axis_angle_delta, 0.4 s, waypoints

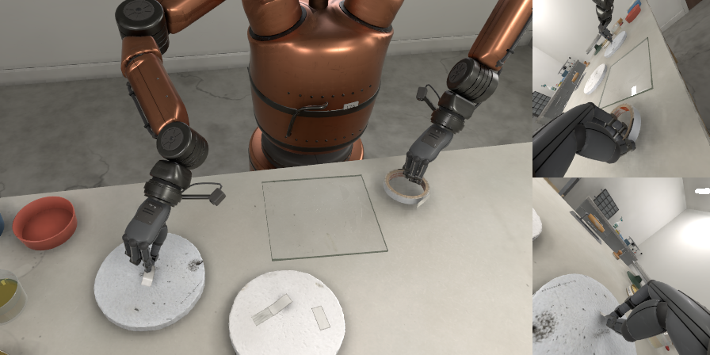R 649 -450 46, 28 -20 -94, 78 -52 35, 0, tips 13 31 104, 15 38 104, 5 38 53, -8 36 46. L 489 94 32, 1 -2 -100, -60 80 -3, 1, tips 12 -31 104, 17 -46 105, 2 -44 104, -10 -46 102. Camera 1086 -317 697, -68 11 -72, 15 99 1

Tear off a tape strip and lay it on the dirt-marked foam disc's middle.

right position: -0.6 0.4 -1.7; rotation: 0.57 0.82 0.00 17.4; gripper: 0.1; thumb: 0.4 1.3 -0.5; index: 0.2 -1.0 -0.4; middle: 0.0 0.0 0.0; ring: 0.0 0.0 0.0
left position: 0.0 0.0 -1.4; rotation: 0.06 -0.38 -0.92 0.1; gripper: 0.0; thumb: 0.5 -3.5 -2.0; index: -0.1 2.2 -1.2; middle: 0.2 0.8 -0.5; ring: 0.0 0.4 -0.2
